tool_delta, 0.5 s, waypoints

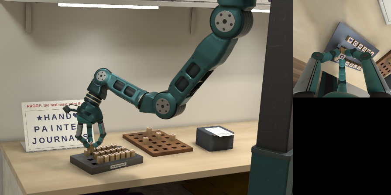R -175 558 1690, 4 98 18, 75 -15 65, 17, tips 0 -16 152, 14 8 152, -15 9 152. Base. Camera 649, 1 22 98, 100 -5 0

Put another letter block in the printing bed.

R499500506499500499485t500505497i493496497m507495497 B500500500
